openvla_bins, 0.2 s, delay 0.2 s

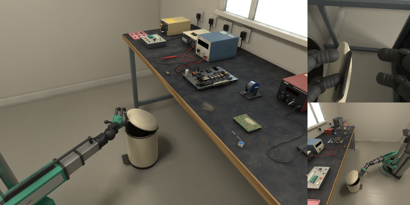R -211 77 1539, 23 -47 85, -7 -88 -47, 45, tips 18 -31 130, 18 31 131, -18 31 131, -18 -32 131. Camera 1429, -3 -82 -57

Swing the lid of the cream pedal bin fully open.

145 108 116 154 121 134 92 128 128 128 128 128 128 128 128 128 128 128 128
